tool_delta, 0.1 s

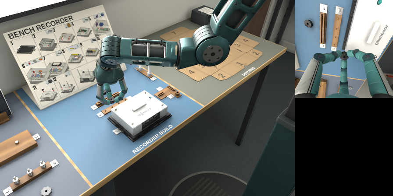R -123 592 689, -1 100 1, 41 1 -91, 18, tips 0 -16 152, 16 9 152, -15 9 152. Base. Camera 1486, 0 65 76, 100 -1 0

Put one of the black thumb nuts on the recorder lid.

R506520510499500497485t500508496i488493494m511494494 B500500500
